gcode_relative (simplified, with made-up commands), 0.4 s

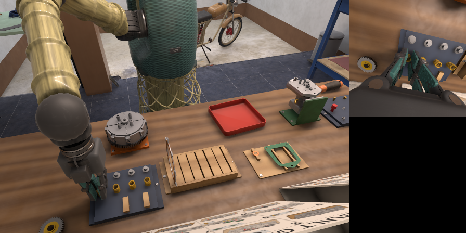R 916 -421 47, 0 0 -100, 15 99 0, 12. Base. Camera 1266 -307 529, -73 19 -65, 29 96 -4

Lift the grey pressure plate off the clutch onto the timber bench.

G91 G1 X0.0 Y-0.1 Z4.3 A0.0 B0.0 C0.0 S27.1
